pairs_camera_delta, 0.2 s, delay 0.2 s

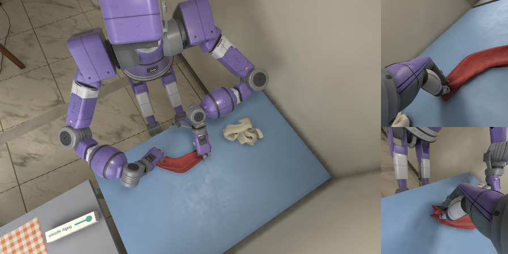R -164 148 994, 2 32 95, 57 -78 25, 5, tips 14 37 126, 21 57 127, 3 57 126, -14 56 123. L 44 121 1007, 1 42 91, -33 -86 40, 4, tips 14 -34 125, 21 -51 126, 4 -56 127, -13 -56 123. Base. Camera 1785, 1 -36 -93

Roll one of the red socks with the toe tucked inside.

R: position x=+0 y=-1 z=-3 rotation rx=+0.1 ry=+0.0 rz=+0.0 grip=+47 thumb thumb_x=+1 thumb_y=-24 thumb_z=-1 index index_x=+0 index_y=+23 index_z=-2 middle middle_x=+1 middle_y=+23 middle_z=-1 ring ring_x=+1 ring_y=+25 ring_z=-2 | L: position x=+0 y=-1 z=-3 rotation rx=+0.1 ry=+0.0 rz=+0.0 grip=+48 thumb thumb_x=+1 thumb_y=+22 thumb_z=-1 index index_x=+0 index_y=-29 index_z=+0 middle middle_x=+0 middle_y=-24 middle_z=-2 ring ring_x=+1 ring_y=-26 ring_z=-2 | base forward=+0 left=+0 turn_left=+0.0
